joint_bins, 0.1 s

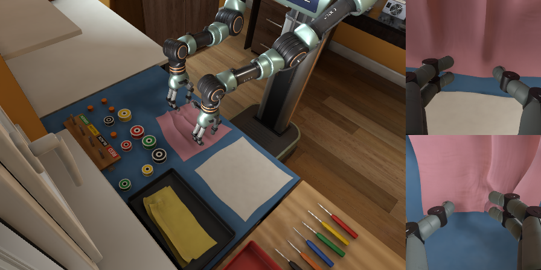R joints 30 -12 67 0 -94 5, 585 -99 42, 5 18 -98, 100 0 5, 44, tips 0 -33 146, 12 28 147, -12 28 147. L joints 45 -15 42 -11 -87 11, 622 93 39, 0 0 -100, -100 0 0, 50, tips 0 34 145, 12 -33 147, -12 -33 147. Torso joints 705. Base. Camera 1109 530 837, -46 -44 -77, -73 68 5

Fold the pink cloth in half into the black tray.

130 128 125 127 128 128 59 128 132 126 128 119 126 128 119 126 128 128 128 128 128 128 102 128 128 128 128 128 128 128 128 128 128 128 128 128
